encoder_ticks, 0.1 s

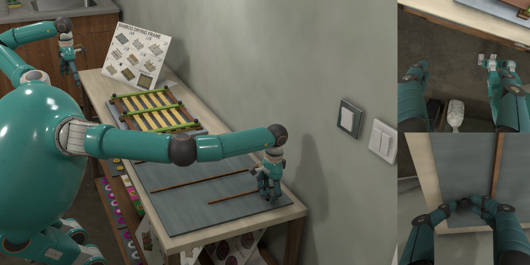R joints 96 83 -67 48 99 -89 -89, 570 -575 29, 1 4 -100, 22 97 4, 26, tips 0 -22 145, 12 21 147, -12 21 146. L joints 125 130 -69 132 -60 104 -56, 291 404 190, 0 0 -100, 0 -100 0, 126, tips 0 75 145, 12 -74 147, -12 -74 147. Torso joints 354. Base. Camera -344 -1458 958, 51 71 -48, 82 -58 0
3137,2989,1285,2597,3173,1038,1040,26,0,-22,145,12,21,147,-12,21,146,3466,3526,1264,3545,1367,3229,1411,126,0,75,145,12,-74,147,-12,-74,147,354,0,0,2048

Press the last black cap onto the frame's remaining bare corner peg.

3134,2989,1286,2597,3174,1041,1040,26,0,-22,145,12,21,146,-12,21,146,3466,3526,1264,3545,1367,3229,1411,126,0,75,145,12,-74,147,-12,-74,147,354,0,0,2048
